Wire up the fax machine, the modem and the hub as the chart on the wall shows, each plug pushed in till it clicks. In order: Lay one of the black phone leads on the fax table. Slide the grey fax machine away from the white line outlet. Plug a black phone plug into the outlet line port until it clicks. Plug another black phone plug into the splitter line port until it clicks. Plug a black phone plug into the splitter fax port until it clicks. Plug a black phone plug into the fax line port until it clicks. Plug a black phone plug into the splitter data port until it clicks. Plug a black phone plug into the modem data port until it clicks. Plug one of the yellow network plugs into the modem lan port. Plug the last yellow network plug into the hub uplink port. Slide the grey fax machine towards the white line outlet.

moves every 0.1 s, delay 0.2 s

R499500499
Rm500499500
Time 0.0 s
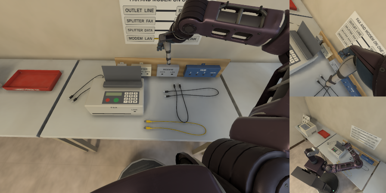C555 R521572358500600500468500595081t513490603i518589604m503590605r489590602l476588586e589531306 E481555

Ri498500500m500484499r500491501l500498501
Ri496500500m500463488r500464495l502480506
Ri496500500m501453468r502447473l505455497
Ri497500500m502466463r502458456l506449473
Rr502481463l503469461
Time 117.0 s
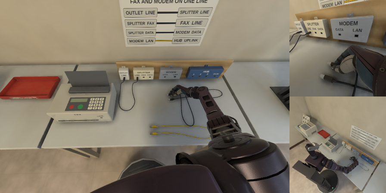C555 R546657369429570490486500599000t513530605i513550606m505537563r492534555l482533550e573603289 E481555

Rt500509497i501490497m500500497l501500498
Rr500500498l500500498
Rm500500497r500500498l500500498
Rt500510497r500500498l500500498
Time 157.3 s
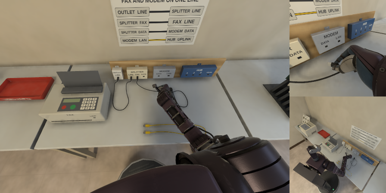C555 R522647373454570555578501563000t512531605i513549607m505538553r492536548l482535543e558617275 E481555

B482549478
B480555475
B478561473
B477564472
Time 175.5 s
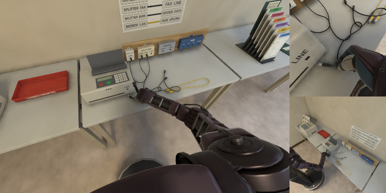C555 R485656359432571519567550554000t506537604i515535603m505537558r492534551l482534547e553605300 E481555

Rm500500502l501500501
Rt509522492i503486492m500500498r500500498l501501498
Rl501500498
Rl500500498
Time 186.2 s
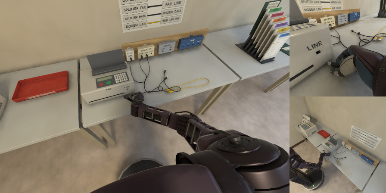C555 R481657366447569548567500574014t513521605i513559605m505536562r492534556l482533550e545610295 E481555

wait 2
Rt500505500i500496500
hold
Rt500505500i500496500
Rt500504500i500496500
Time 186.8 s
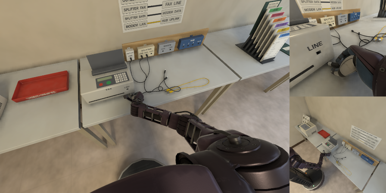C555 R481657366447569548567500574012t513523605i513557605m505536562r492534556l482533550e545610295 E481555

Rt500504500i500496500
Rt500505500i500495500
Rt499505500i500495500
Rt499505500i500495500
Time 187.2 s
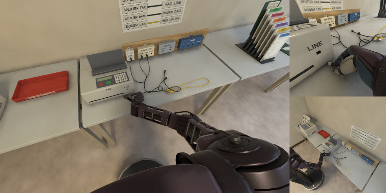C555 R481657366447569548567500574004t513528605i513552605m505537562r492534556l482533550e545610295 E481555

Rt500502499i501498499
Rt500508497i501492497m500500499r500500499l500500499
Rt501514495i502487495m500500497r500500497l500500498
Rt501510496i501491496l501500498
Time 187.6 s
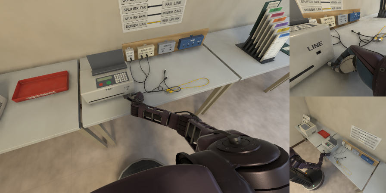C555 R481657366447569548567500574001t513530605i513550606m505537562r492534556l482533550e545610295 E481555

Rt501507498i501493498m500500497r500500498l501500498
Rm500500497r500500498l501500498
Rr500500498l500500498
Rm500500497r500500498l500500498
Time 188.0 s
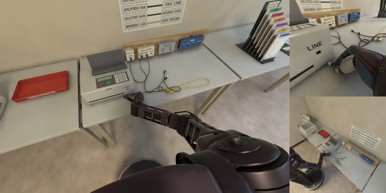C555 R481657366447569548567500574000t513531604i513549605m505537560r492534553l483533548e545610295 E481555

hold
R500499499m500500498r500500498l500501498
R501495496499501501500m500500498
R502491493498501503500
R502486489495502507500m500501498r500501499l500501499
R502485487493503510500
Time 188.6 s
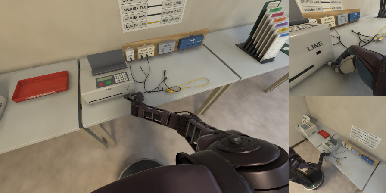C555 R481657365447569548567500574000t513530605i513549605m505537555r492534550l482533545e546610295 E481555

R503484487491504513500
R502485487490505515500
R502488489489505516500t501508497r500501499
R500490491489505516500e511499497
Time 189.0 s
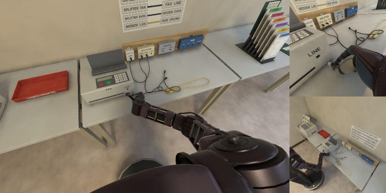C555 R482651361440567545569514571000t513530605i513549605m505538553r492535548l482534543e551610293 E481555

R500493492489505516500e510498498
R500494493489505516500e510499498
R500495494489505516500e509500496
R499495494489505516500
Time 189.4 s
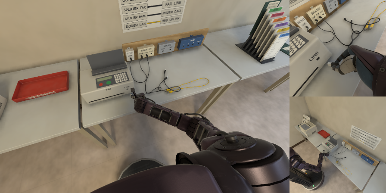C555 R483647358431560541569536564000t513531604i513549605m505538553r492535548l482534543e555610292 E481555

R499496495489505517500
R499496495488505517500e502506488
R499497496488505516500
R499497496489505516500i502492497
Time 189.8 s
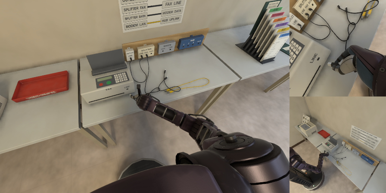C555 R482645355421548537561561551000t513531604i513549605m505538553r492536548l482534543e558610290 E481555

R499498497489506516500t501510497i502490496
R499498497489506517500t501507498i501493497
R498499497489505517500
R497499497489505516500t501507498e497506489
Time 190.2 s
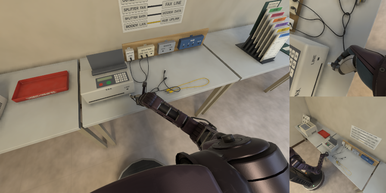C555 R482643354414536537549579536000t513531604i514549605m505538553r492536548l482534543e559612286 E481555

R497499498489505516500i501492498
R497500499489505516500t501508497
R497500501489505516500t501507498
R496501503489505516500
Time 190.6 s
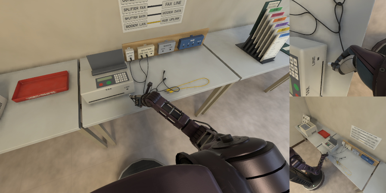C555 R481643353411523539532592520000t513531604i513549605m505538553r492536548l482534543e558614282 E481555

R494502506490505515500t501507498
R493504508492504513500t501508498
R494504510494503509500
R495505511495502507500
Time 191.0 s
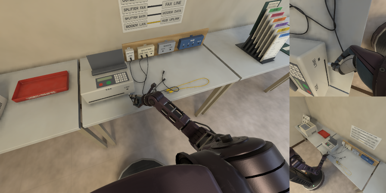C555 R480643354410509542513599505000t512531604i513549605m505538553r492536548l482534543e557615282 E481555

R496504509496502505500
R496503507
hold
R498501502500500500500
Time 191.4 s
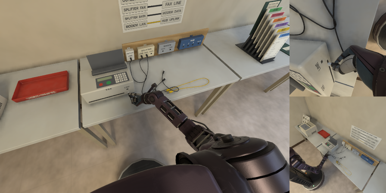C555 R478644358411503545502600498000t512531604i513549606m505538553r492536548l482534543e554615284 E481555

hold
hold
hold
hold
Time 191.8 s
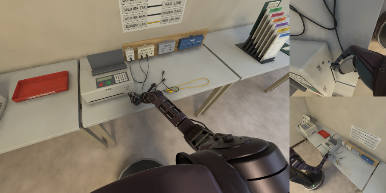C555 R477645360411502545501600497000t512531604i513549606m505538553r492536548l482534543e553615285 E481555

hold
R498499503498500500500
R497499506496500499500
R496498509495500498500
R496499508496501498500
R497498507497501498500
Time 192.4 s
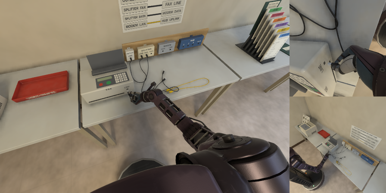C555 R477645361411504545502600494000t512531604i513549606m505538553r492536548l482534543e552614286 E481555

R498499505
R498499504
R498500503
R498500503
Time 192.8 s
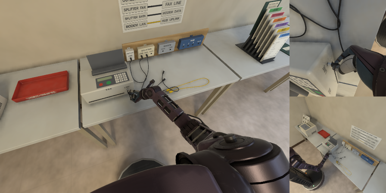C555 R476644364411508546504599490000t512531604i513549606m505538553r492536548l482534543e550613289 E481555

hold
hold
Rt502510497i502489497
Rt502512496i502488496l500501500
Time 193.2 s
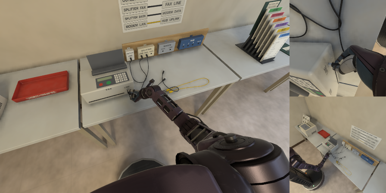C555 R476645365411508546504599490000t511531604i513549606m505538553r492536548l482534543e549612290 E481555

Rt502514495i502485494
R499499501t503515494i503484493r499501499
Rt503517493i503482492
Rt503518493
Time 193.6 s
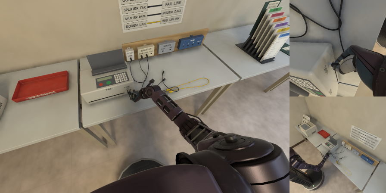C555 R476645365411508546504599490000t511532604i513549606m505538553r492536548l482535543e549612290 E481555

hold
Rt503516494i493484493
Rt505503499i493495498m500500499
R499500499t507494504i496502501l500500499
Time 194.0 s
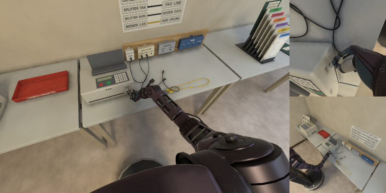C555 R476644365411508546504599490000t508544600i521540603m505538553r491536547l482535543e549612290 E481555

Rt505496502i499502501
Rt505492505i498507504m500498510r501497509l501497507
R499499500
R499499501i499506504r500499507
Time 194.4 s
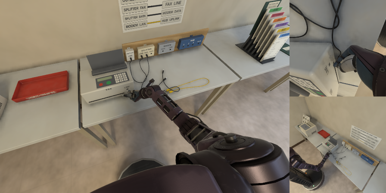C555 R476645365411508546504599490000t507545599i515536601m505538553r491536547l481535543e549612290 E481555

Rt507498501i500501500m500501503r500500501
Rt507504499i501494498m500500498r500500498l500501498
Rt506499501i500501500l501500498
Rt505497501i500502501
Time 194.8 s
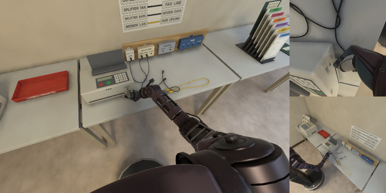C555 R475644366411508546504599490000t507542601i515538603m505537562r492534555l482532550e549612291 E481555

Rt505491502i500508502m500499500
Rt505484502i499518503m500500502r500500501l500500501
Rt504480502i498523503l500500502
Rt504482502i499522502m500501502r500500502
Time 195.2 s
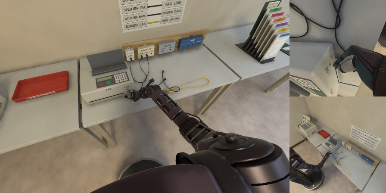C555 R475644366411508546504599490000t507539601i516538604m505536560r492533553l483532548e549612291 E481555

Ri499512500l500500501
Ri500502498
Ri499500498
Rt501500501i499499499
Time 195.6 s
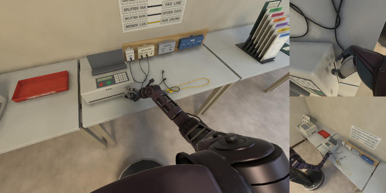C555 R475644366411508546504599490016t511520604i514560607m505537562r492533555l483532550e549612291 E481555

Ri499500499
R500499498
R500498496502499498500
R500497492504497496500
R499497487507495494500
